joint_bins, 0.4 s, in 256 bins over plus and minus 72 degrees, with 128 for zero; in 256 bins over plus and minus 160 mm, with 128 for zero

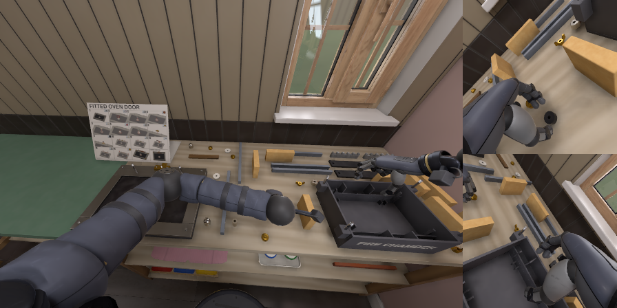R joints 54 81 -50 101 97 -61 -20, 508 -401 185, 0 0 -100, 82 57 0, 63, tips 15 8 124, 23 86 126, 6 86 125, -10 40 66, -21 39 60. L joints 65 4 -93 103 28 -93 93, 443 -102 43, 0 0 -100, -100 7 0, 40, tips 15 -20 125, 24 -74 126, 6 -74 125, -10 -40 66, -21 -39 60. Torso joints 661. Base. Head 8 42. Camera 133 12 599, 73 11 -67, 14 -99 0

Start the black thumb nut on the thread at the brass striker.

128 128 128 128 128 128 128 168 128 128 128 128 128 128 128 128 128 128 128 128 128 128 128 126 128 126 126 125 131 128 105 128 128 128 128 128 128 128 128 128 128 128 128 128 128 128 128 128 128 128 128 128
